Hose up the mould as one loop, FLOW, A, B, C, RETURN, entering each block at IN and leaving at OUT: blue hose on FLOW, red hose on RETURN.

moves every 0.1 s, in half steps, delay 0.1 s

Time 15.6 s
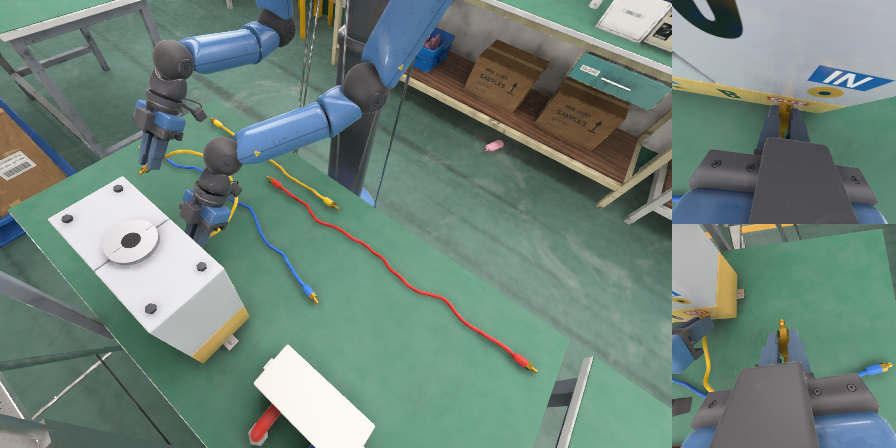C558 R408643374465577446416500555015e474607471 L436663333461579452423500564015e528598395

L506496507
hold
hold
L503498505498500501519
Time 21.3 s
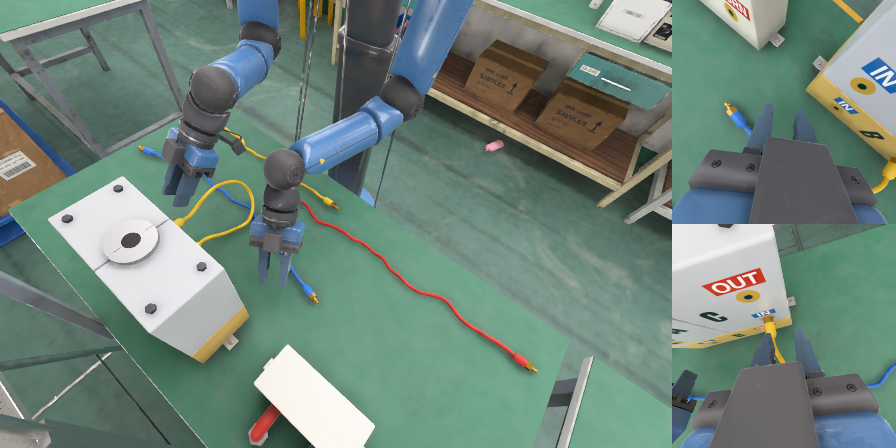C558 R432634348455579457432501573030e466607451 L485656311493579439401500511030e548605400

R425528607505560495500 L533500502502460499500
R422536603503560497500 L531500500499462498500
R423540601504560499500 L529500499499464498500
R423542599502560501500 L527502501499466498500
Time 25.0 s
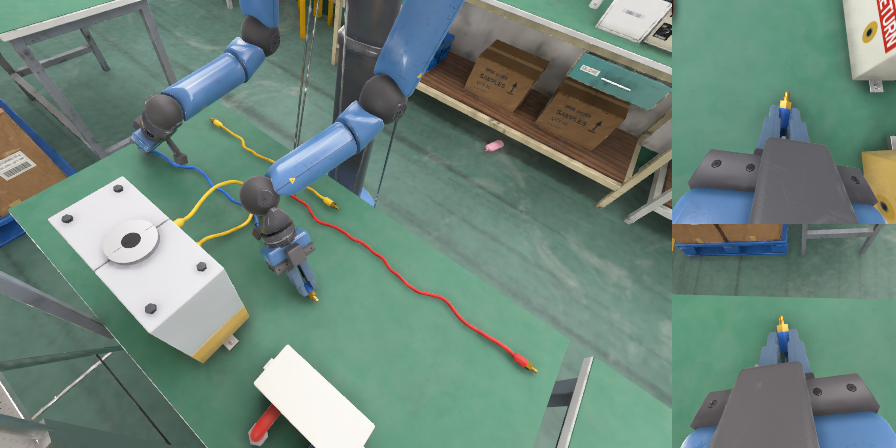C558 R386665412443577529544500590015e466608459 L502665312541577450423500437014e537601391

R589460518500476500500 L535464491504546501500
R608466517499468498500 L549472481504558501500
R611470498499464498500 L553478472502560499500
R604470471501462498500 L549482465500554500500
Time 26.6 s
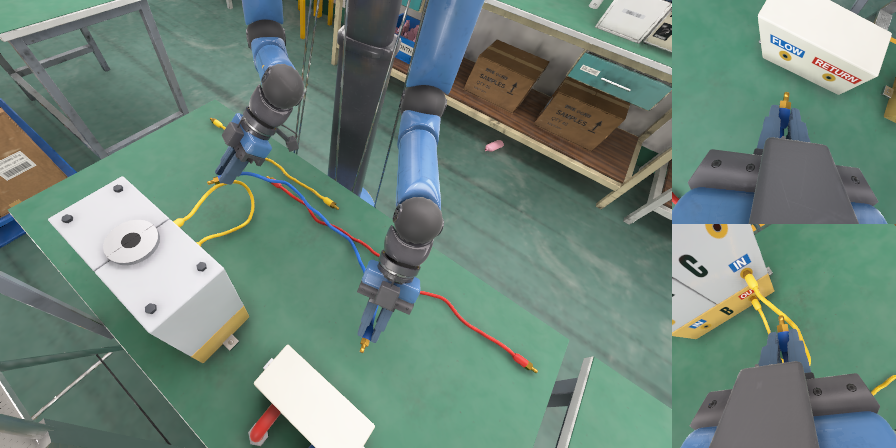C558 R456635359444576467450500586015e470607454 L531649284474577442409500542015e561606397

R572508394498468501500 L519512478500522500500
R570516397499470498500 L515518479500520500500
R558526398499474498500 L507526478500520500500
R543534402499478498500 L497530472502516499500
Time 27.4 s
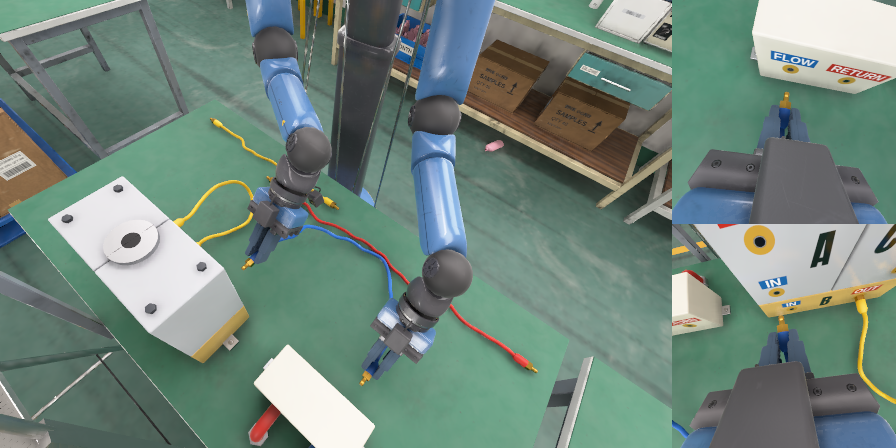C558 R475643317459576451423500564015e478598423 L532659270459577451423500564015e561600378

R485502491 L489500490
L498498499
R501498502500500500500
R501500502
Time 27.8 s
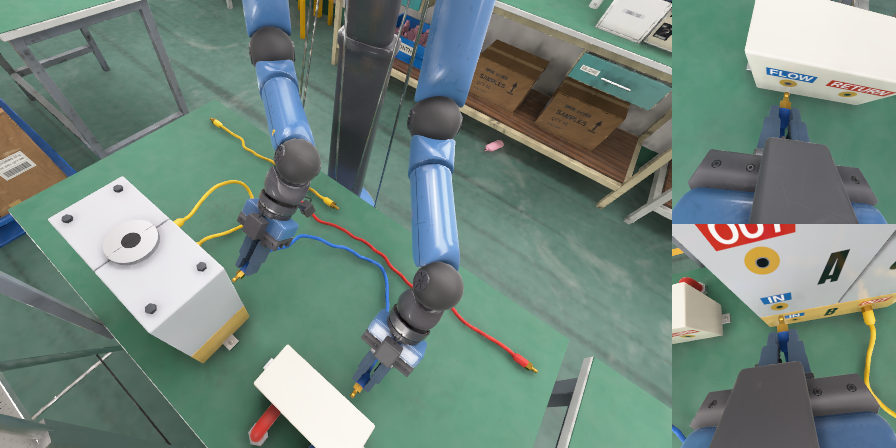C558 R472644313459576450423500564015e478597420 L529660266459577450423500564015e560598373

hold
hold
R498500501 L497498495
L493498489
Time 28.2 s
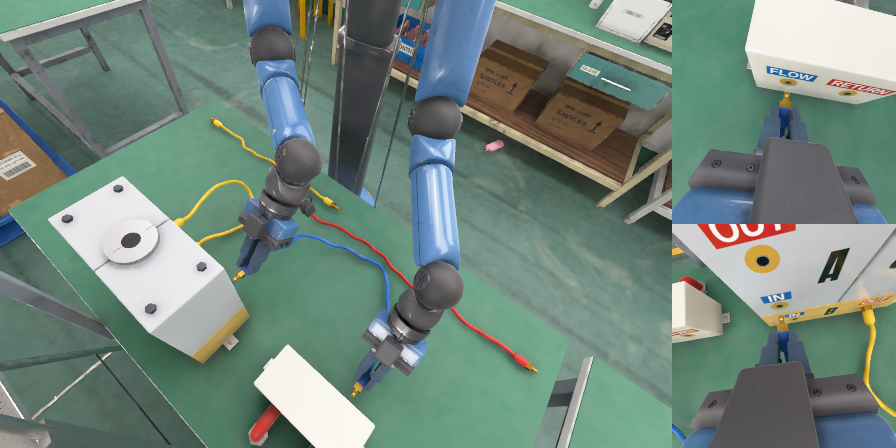C558 R472644313459577450423500564015e478597420 L529660267459577450423500564015e560598374

L491498488
L489498488
L488500487
L488500487
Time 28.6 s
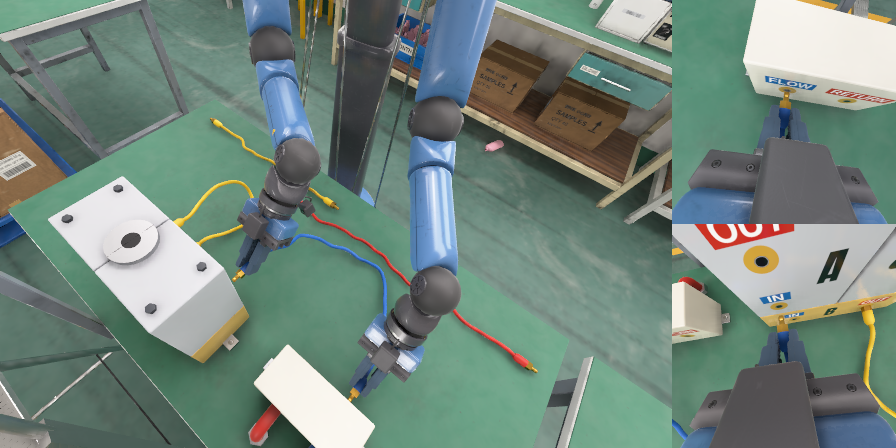C558 R472644313459577450423500564015e477597420 L527660264459577451423500564015e559597371

L488498485
L482496480
L478494473
L475494469
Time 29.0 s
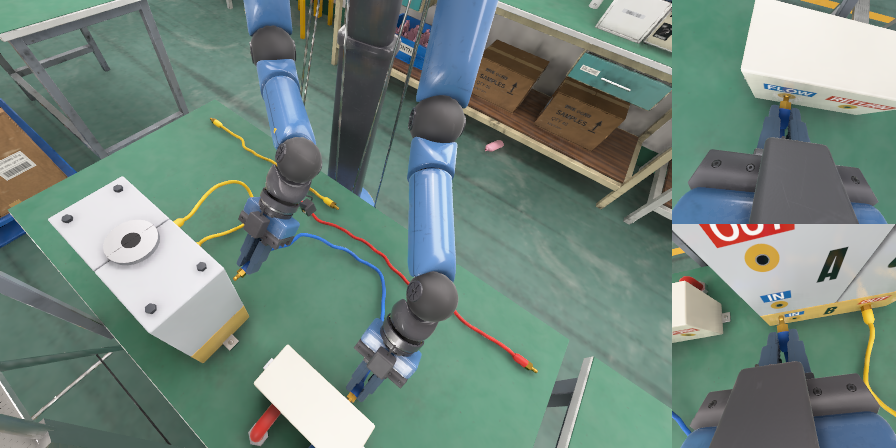C558 R473644314459576450423500564015e478597420 L525660262460577451423500564015e558595367

L473492466
L471490460
L471490460
hold
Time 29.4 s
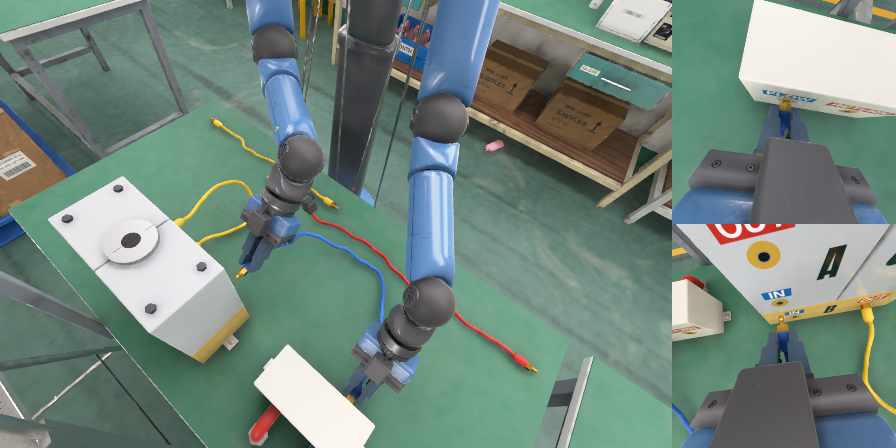C558 R473643315459576450423500563015e478597420 L524660261461579453423499564015e557592363

L484494479
L491494488
L498496499
L502496506
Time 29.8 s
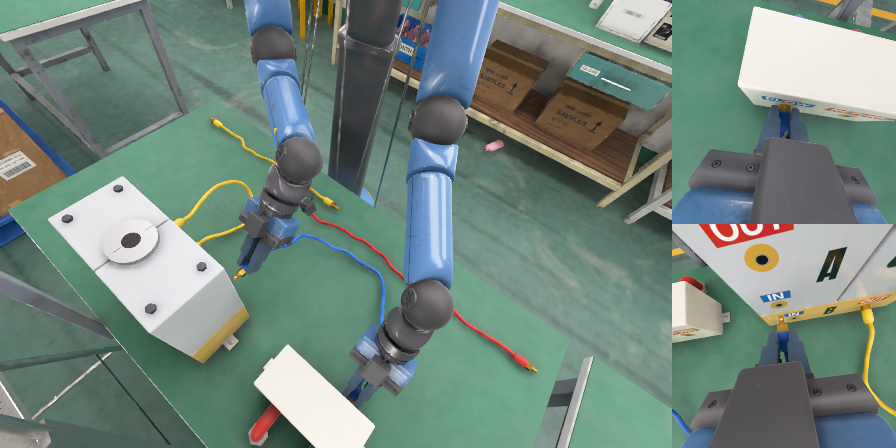C558 R472644314459576450423500564015e477597420 L524660260461579453423500564015e557593364

L502496506
hold
hold
R497498497 L499496504499500502519
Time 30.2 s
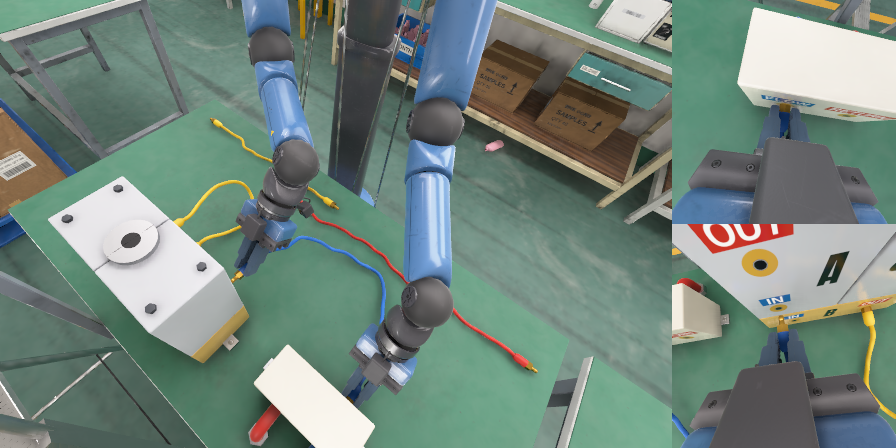C558 R471644313459577451423500564015e477597420 L524660260460577451423500564015e557594366

R491498490 L501496504
R489498488 L501496502
R489498488 L501496502
R489498488
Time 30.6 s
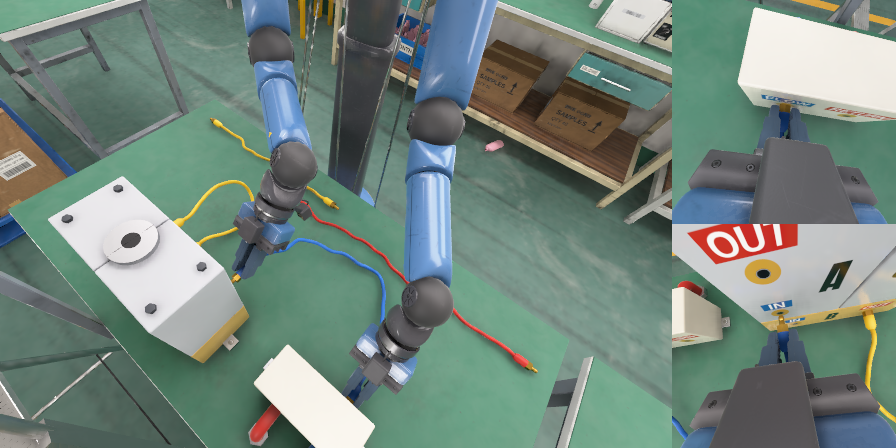C558 R470644311459577451423500564015e477596419 L524660260459577451423500564020e558594366

R489498488
R486498485
R482498478
R479498475
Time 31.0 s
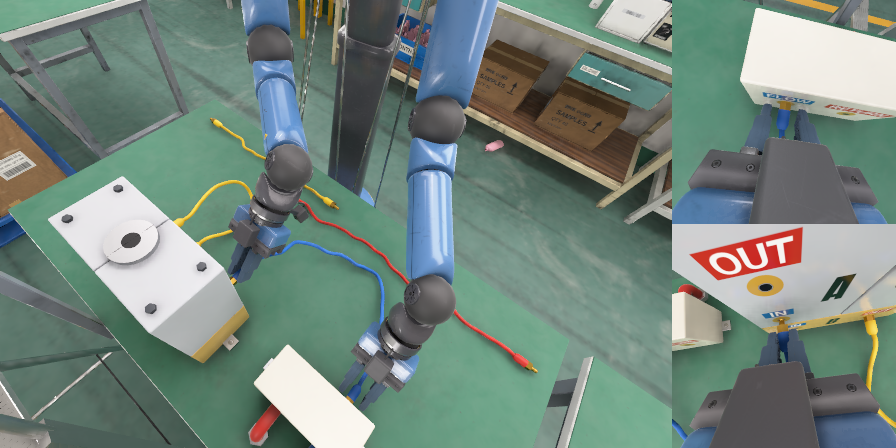C558 R469644309459577451423500563015e477595416 L524659261459576450423500563034e558594366

R476498471
R470496464
R470496462
R470496464
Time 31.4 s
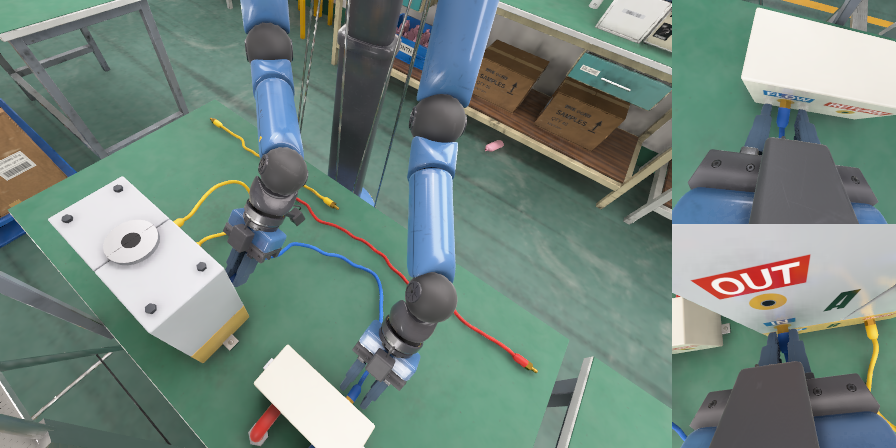C558 R467644308460579453423499564015e476593413 L525659261459576450423500563034e558594366

hold
R479498475
R488498485
R495498495 L494506493
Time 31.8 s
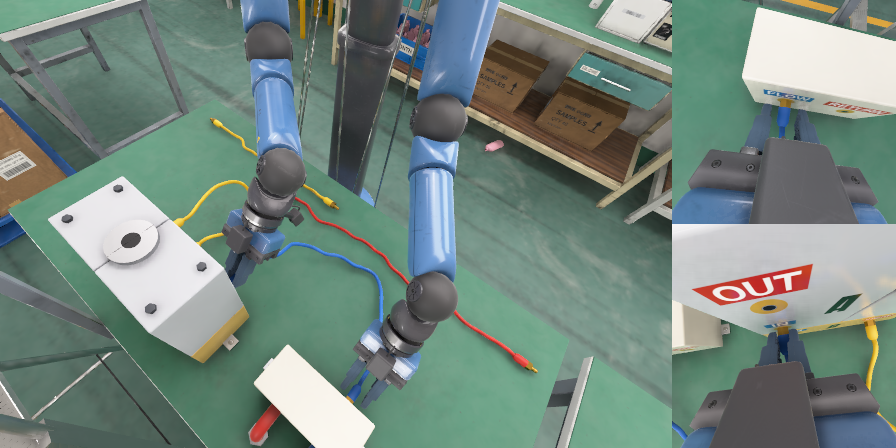C558 R467644307461579453423499564015e476592413 L525659261459576450423500563034e558594366

R501500502
R501500504
hold
hold
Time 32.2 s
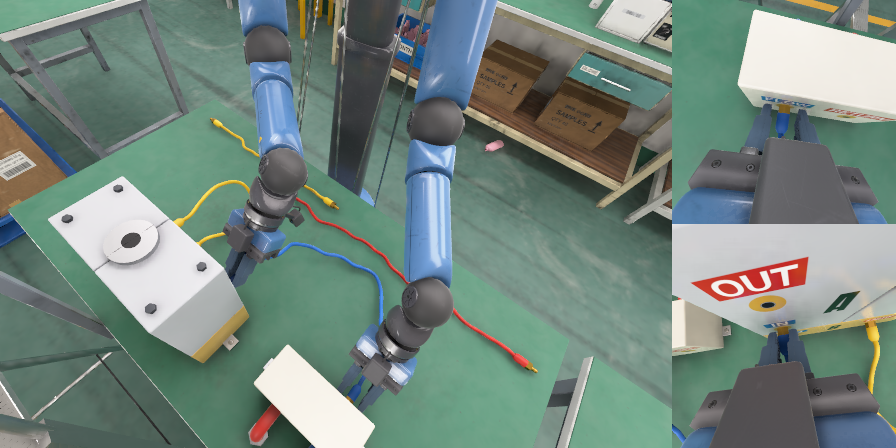C558 R467644307459577451423500564015e476594415 L523660260459577450423500564034e557594366

hold
hold
L501498504
hold
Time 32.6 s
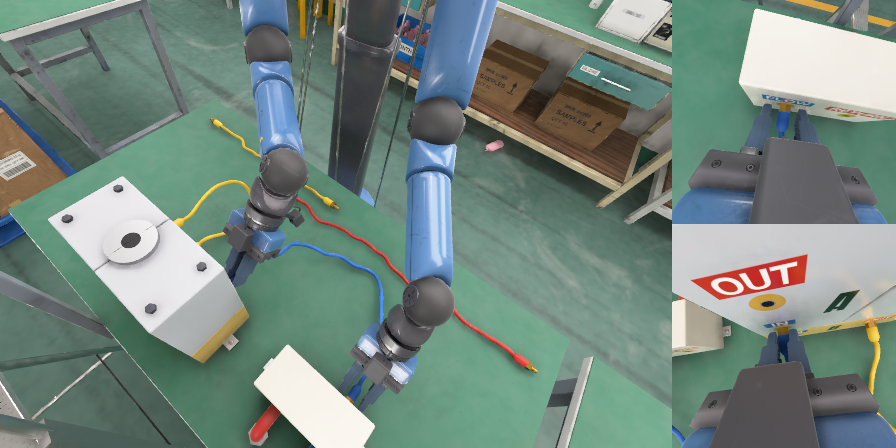C558 R467644307459576450423500563015e476594415 L524660260459577450423500564034e558594366

hold
hold
R501500504502500499515
R501500502 L499498498
R500500500
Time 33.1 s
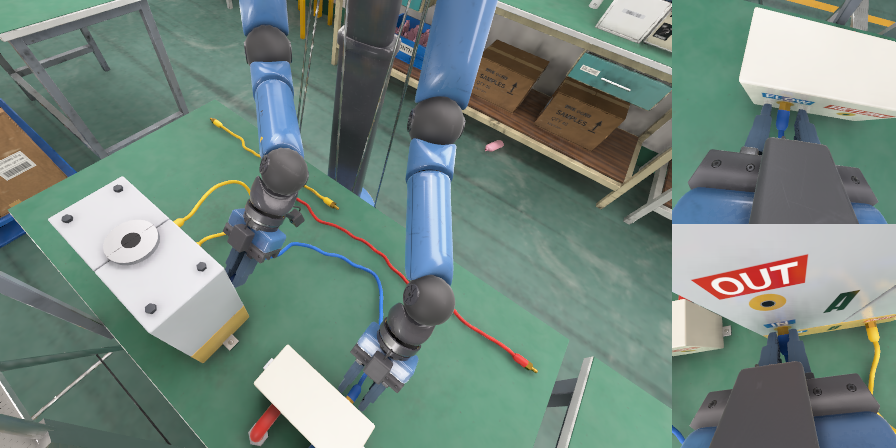C558 R467644307459577450423500563015e476594415 L524660261459577450423500564034e558595367

R500498500
R504488507 L503488505
R512476513 L510476514
R516460529500502500500 L517460526500498500500
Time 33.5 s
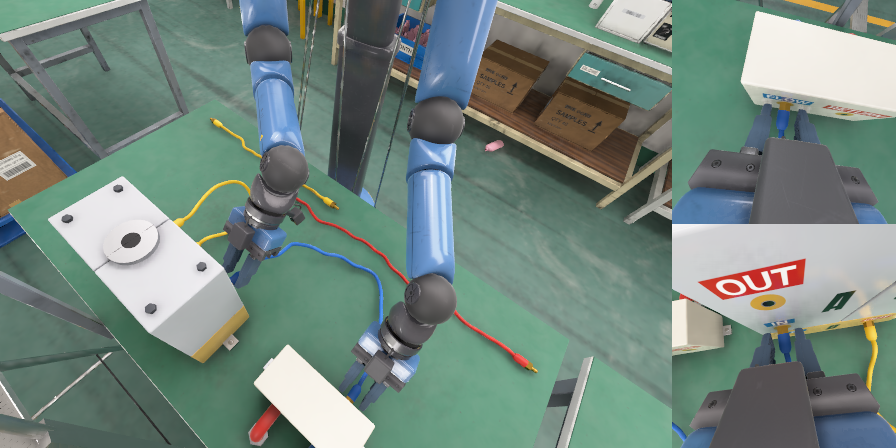C558 R468642308459577451423500563030e476594415 L524658261459577450423500563034e558595367

R513448548499506498500 L519446542502494499500
R501452576501518496500 L515446566505486497500
R486466603505528495500 L509454589507478496500
R471484619505536495500 L500470601509470496500
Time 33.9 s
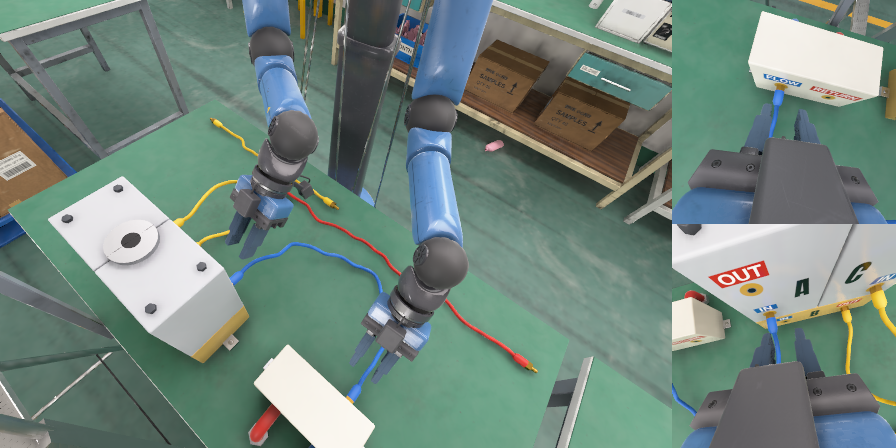C558 R469633321457578455429501570030e477598423 L528647272464578449418500557034e560601379

R463500626504540493500 L494484603511466495500
R459510627504542493500 L491496601512464497500
R456516623505542495500 L491502600510464497500
R453522622503544495500 L489506598508464498500
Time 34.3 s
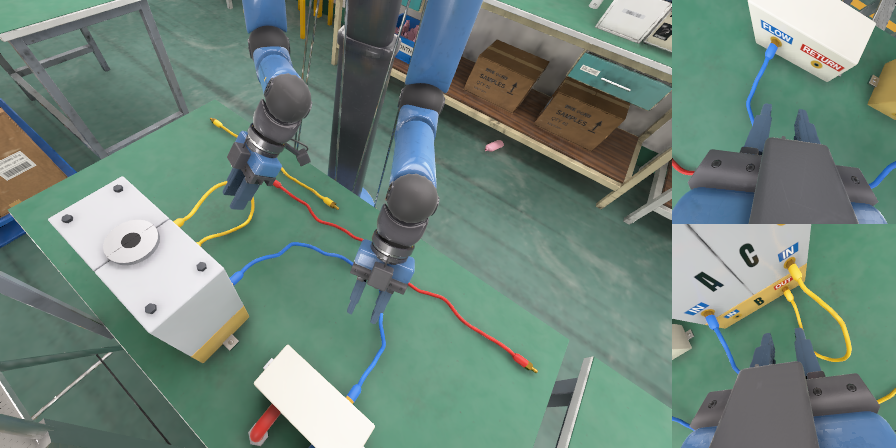C558 R461633348450582471452502588030e473604439 L527644295480583448406498534034e560606399

R453524622503544497500 L487506599508464498500
R454526624503544497500 L487508599508464498500
R454528624502544499500 L487510599506464498500
R453530622502542501500 L484514597506464498500
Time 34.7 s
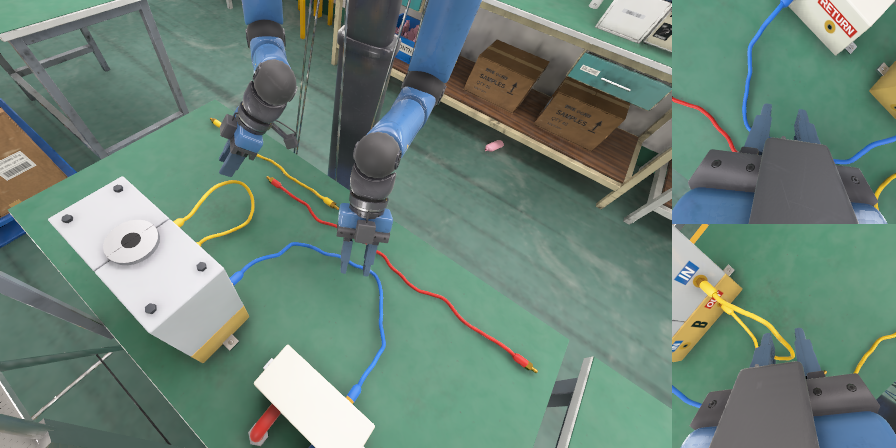C558 R451638375447584489483502598030e469607456 L525645317495586449400499507034e564608415

R455530619502542501500 L484514595506464500500
R454532617502542501500 L486516595504466501500
R456532617503542503500 L484520595504466499500
R457532619503542505500 L481522594502464499500
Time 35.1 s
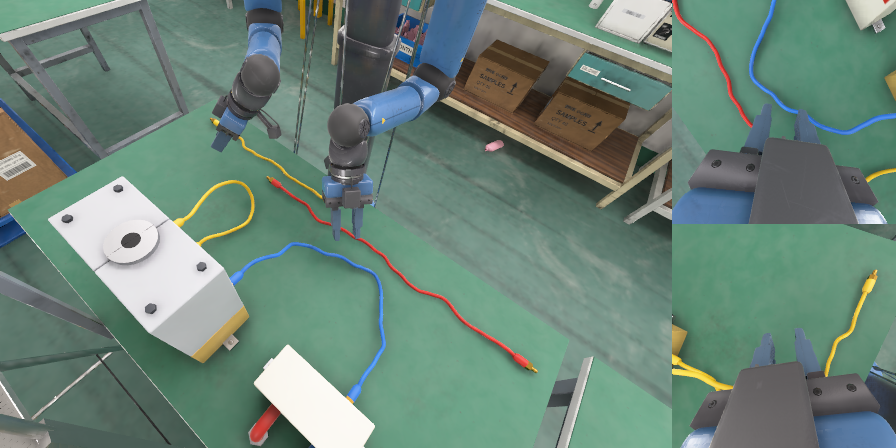C558 R441645401445583508514500599030e466607474 L521648338509587452402499480034e572607422

R459532618503542505500 L481524592502464499500
R459534618504542507500 L481526594502464499500
R460532616504540509500 L481526592499464498500
R465528604504536509500 L480524582499468498500
